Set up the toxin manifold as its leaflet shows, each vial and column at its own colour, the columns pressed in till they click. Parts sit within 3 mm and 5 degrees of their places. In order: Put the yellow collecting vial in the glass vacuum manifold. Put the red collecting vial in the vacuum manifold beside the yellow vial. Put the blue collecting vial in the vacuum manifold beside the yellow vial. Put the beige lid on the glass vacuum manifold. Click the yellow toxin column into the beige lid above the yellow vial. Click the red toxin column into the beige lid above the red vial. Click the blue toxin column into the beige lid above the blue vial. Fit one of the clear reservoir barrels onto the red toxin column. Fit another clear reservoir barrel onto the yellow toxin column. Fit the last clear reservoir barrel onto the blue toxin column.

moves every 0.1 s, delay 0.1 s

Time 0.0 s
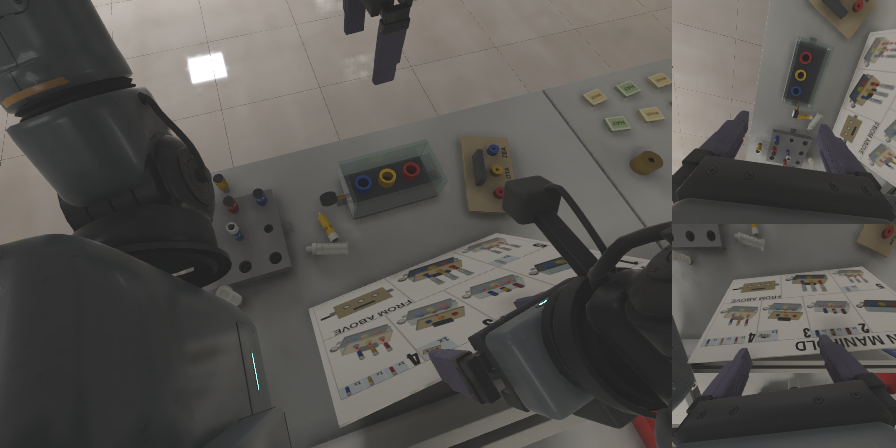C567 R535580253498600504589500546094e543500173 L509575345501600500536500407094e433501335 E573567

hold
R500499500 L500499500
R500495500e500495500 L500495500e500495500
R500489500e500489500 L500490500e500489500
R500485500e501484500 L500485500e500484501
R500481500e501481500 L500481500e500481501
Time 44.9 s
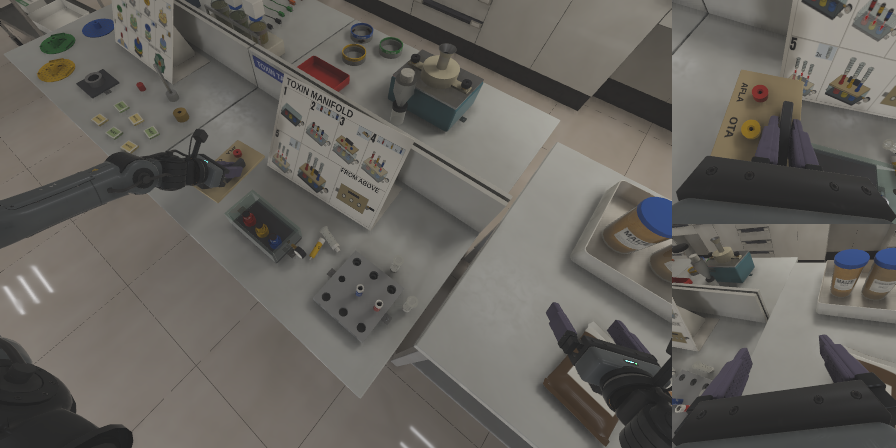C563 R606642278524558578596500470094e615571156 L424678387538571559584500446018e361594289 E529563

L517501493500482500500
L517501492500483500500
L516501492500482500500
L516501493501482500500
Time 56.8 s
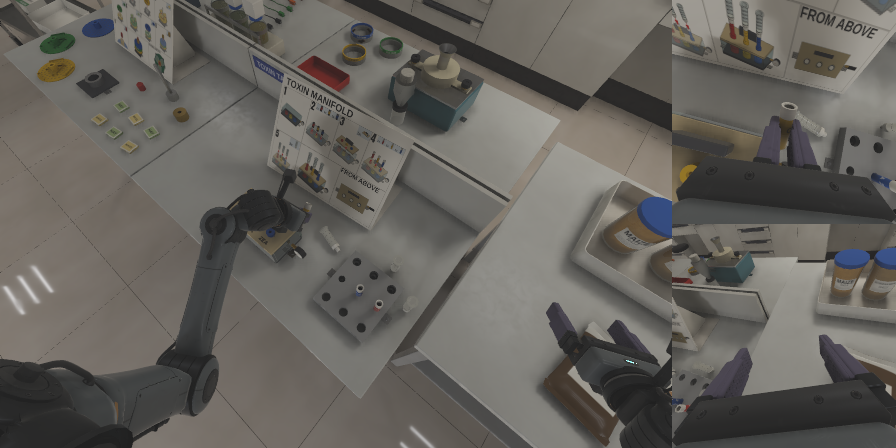C563 R605642278524558578596500471094e615571156 L473681352534583544582497443015e425653250 E529563

L487487503515502489500e460497478
L486487502515502489500
L486489500515502488500
L485491498516501488500
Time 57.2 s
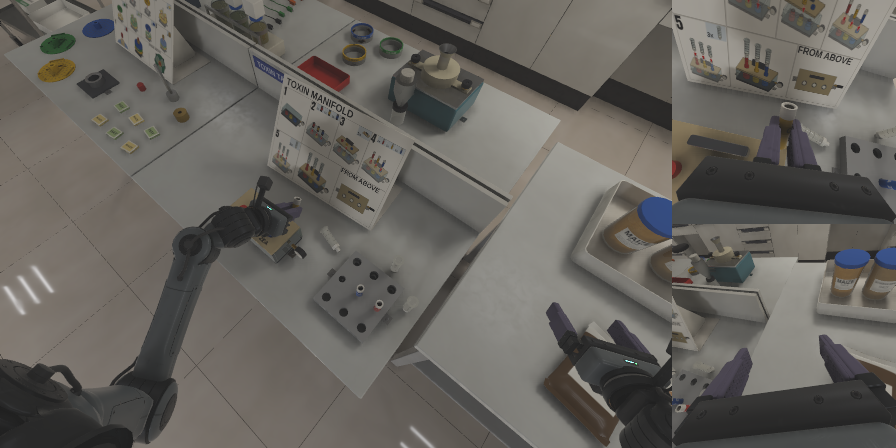C563 R605642278524558578596500471094e615571156 L467675353548564559580496440015e410652241 E529563

L482494496516501489500
L481496494515501489500e480492476
L480498493515502489500e480491479
L480500490515502490500e488493480
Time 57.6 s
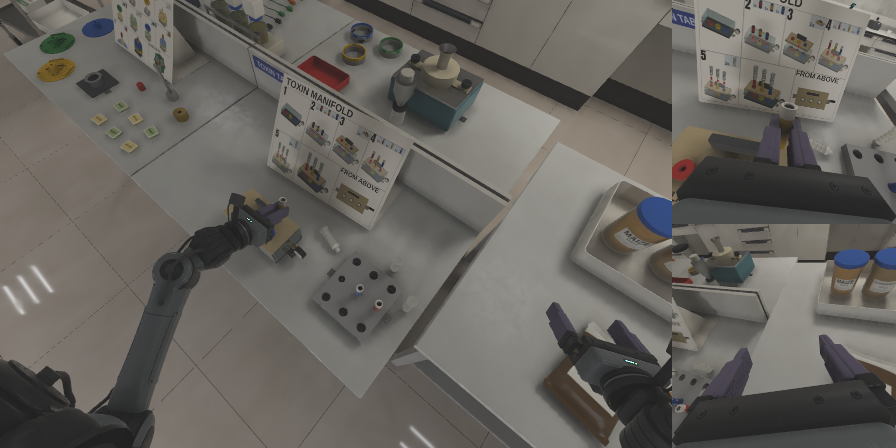C563 R606642278524558578596500470094e615571156 L460672351559540571578497437015e403650228 E529563

L482502489514501490500e488493484
L483503490512501491500e484492490
L487502492509501494500e485493495
L492501495505501496500e489495498
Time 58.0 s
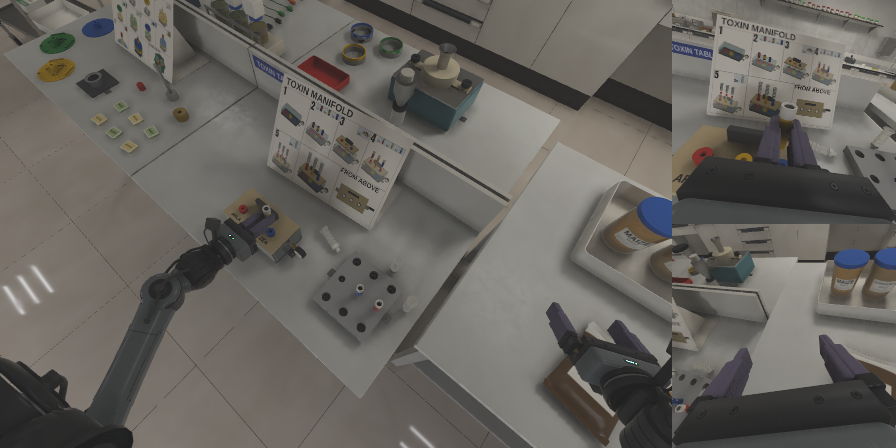C563 R606642278524558578596500470094e615571156 L451673347564516575576499435015e397646221 E529563

L497500497503501498500e492497500
L499500499e493497501
Le495498501
hold
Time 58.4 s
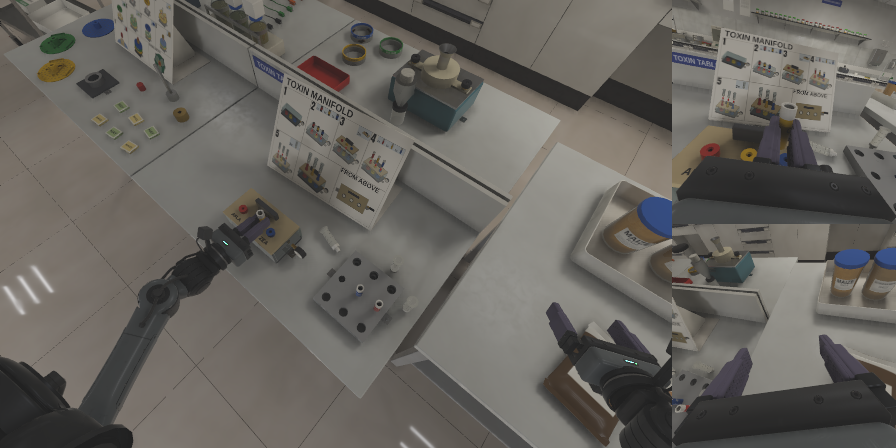C563 R606642278524558578596500470094e615571156 L449673345566509575575501434015e393644221 E529563

hold
hold
hold
L494500505e491497506
L488501511e483495512
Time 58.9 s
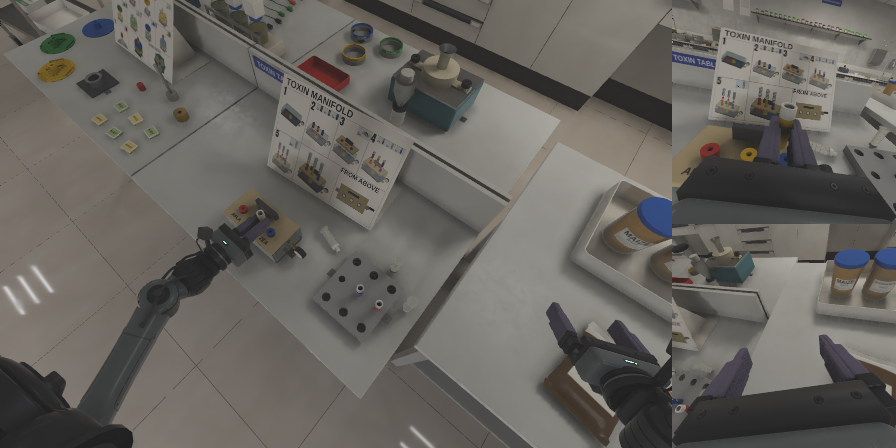C563 R606642278524558578596500470094e615571156 L449674345566509575575500434015e392644221 E529563

L483501514e484495515
L483501514499500499500
L488504510
L493507506e494498508
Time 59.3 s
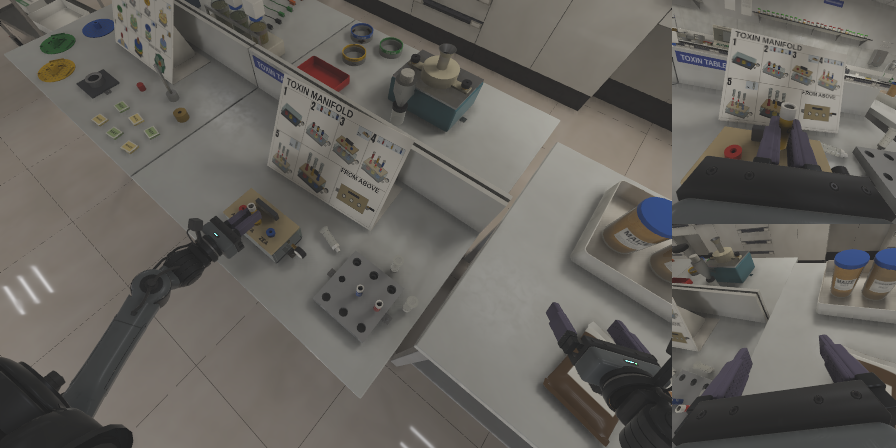C563 R606642278524558578596500470094e615571156 L442674351566509575575499434015e386642227 E529563

L498509502e493497506
L499509501e494497504
L500509500e496498504
L500508500e496498503
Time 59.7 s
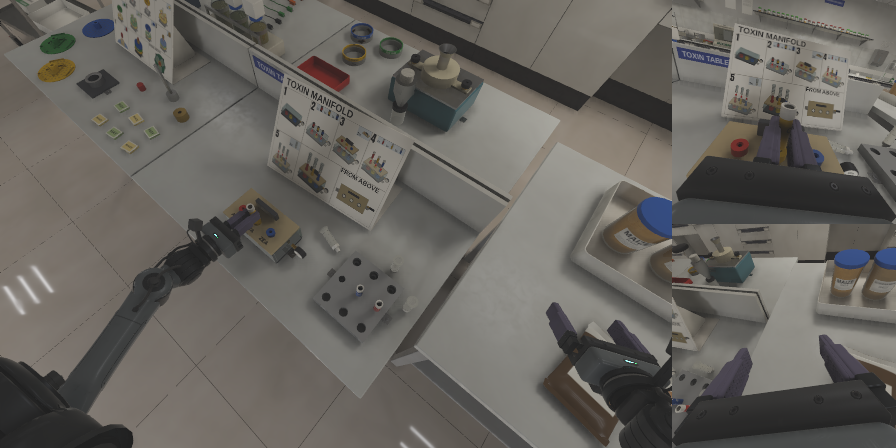C563 R606642278524558578596500470094e615571156 L441678352566509575575499434015e384641230 E529563

Le497499502
L500502500
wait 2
L500505500
L500509500
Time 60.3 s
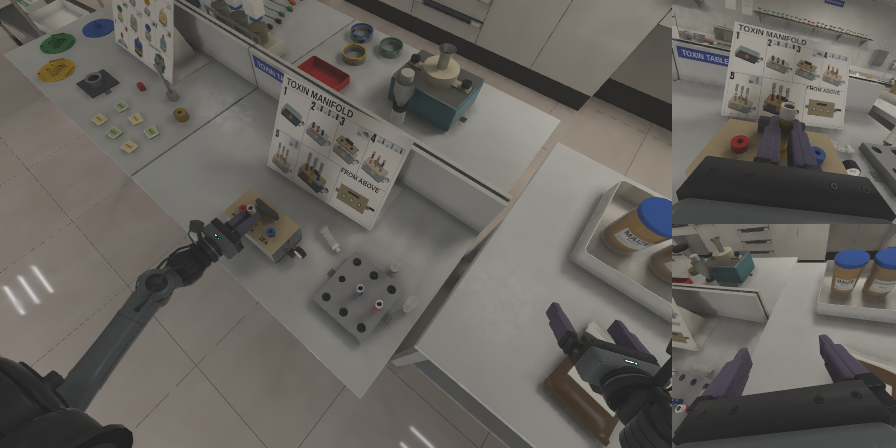C563 R606642278524558578596500470094e615571156 L441679352566509575575499434015e382641231 E529563

L500512499
L499515499e498499503
L499515499498499502500e497499503
hold
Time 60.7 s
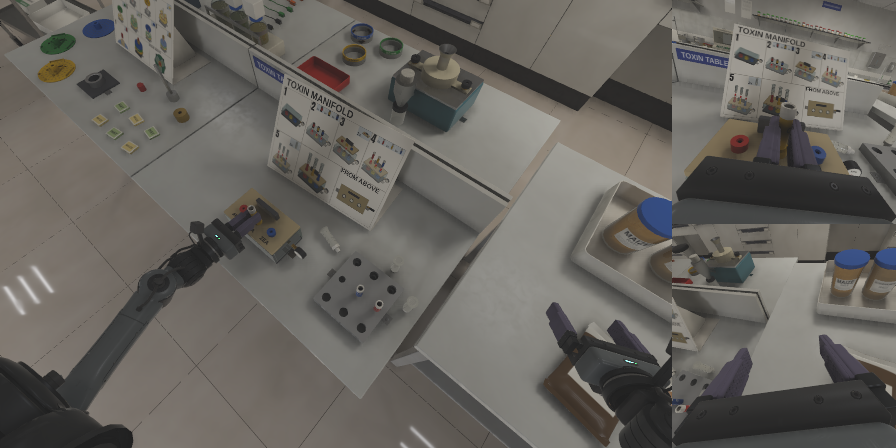C563 R606642278524558578596500470094e615571156 L441680352566506575575500434016e382641232 E529563

hold
hold
L499510499498499502500
L500506499499500501500
L500503500
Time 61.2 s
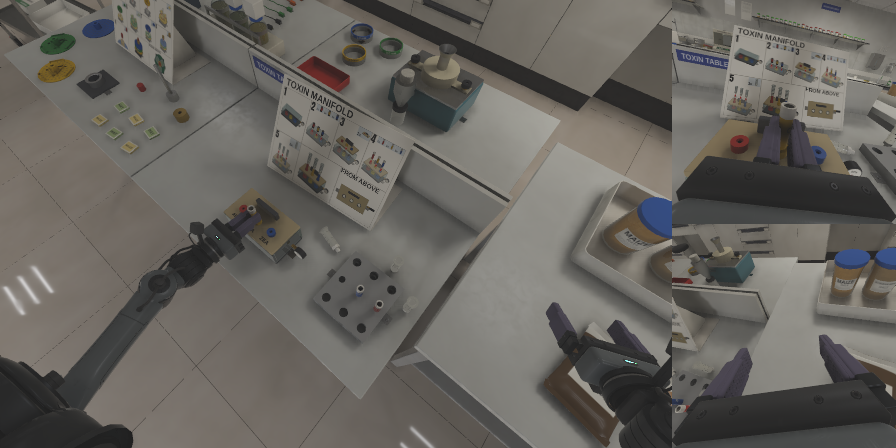C563 R606642278524558578596500470094e615571156 L441679352566506575575500434015e382640232 E529563

L500500500500500500500
L500499500
L500498500
hold
L500497500
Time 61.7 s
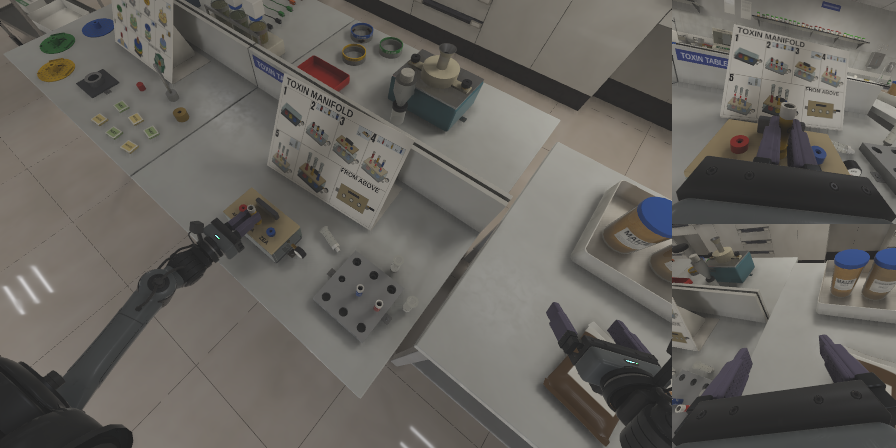C563 R606641278524558578596500470094e615571156 L441679352566506575575500434015e381640232 E529563

L500497501
L500497501
hold
hold
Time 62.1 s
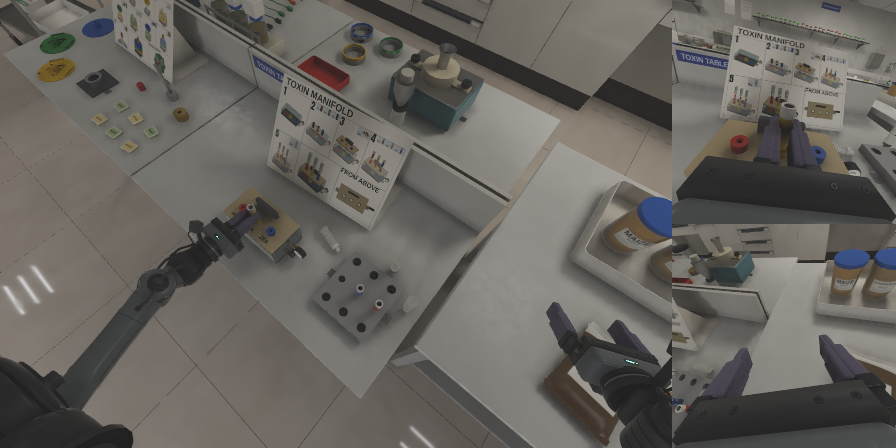C563 R606641278524558578596500470094e615571156 L441678352566506575575500433015e381640232 E529563

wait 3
L500501500
L500503500500500500517
hold
hold
